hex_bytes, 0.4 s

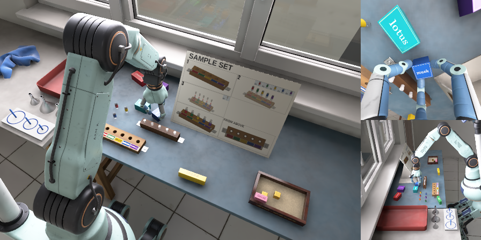R -83 794 675, 0 100 -1, 100 0 1, 43, tips 0 -29 147, 26 15 146, -26 15 146. Base. Camera 830, 2 78 62, 100 -2 0

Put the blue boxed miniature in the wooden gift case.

7C680E61C80080181DCC8800800800800800800800800800800800800
